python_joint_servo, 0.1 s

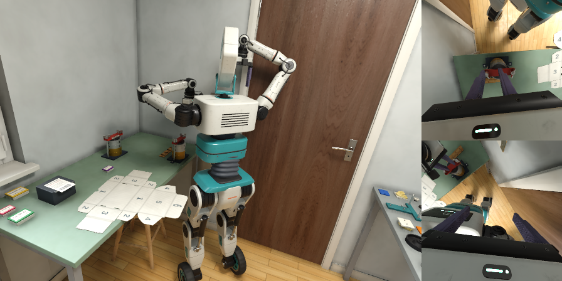R joints 2 144 55 99 -19 111 -126, 221 -190 1343, 0 0 -100, 0 -100 0, 128. L joints 100 27 -80 111 103 -100 -48, 370 73 1066, 1 0 -100, -72 69 0, 38. Torso joints 391. Base. Camera -1032 683 1566, 81 -46 -38, -46 -88 9
right.servo_j([0.027, 2.522, 0.967, 1.735, -0.334, 1.932, -2.197])
right.gripper.move(0.128)
left.servo_j([1.746, 0.472, -1.402, 1.944, 1.803, -1.746, -0.832])
left.gripper.move(0.038)
torso.move(0.391)
base.move(0.000, 0.000, 0.000)

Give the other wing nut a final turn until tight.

right.servo_j([0.027, 2.521, 0.967, 1.739, -0.335, 1.929, -2.197])
left.servo_j([1.754, 0.469, -1.396, 1.951, 1.822, -1.749, -0.817])
torso.move(0.392)
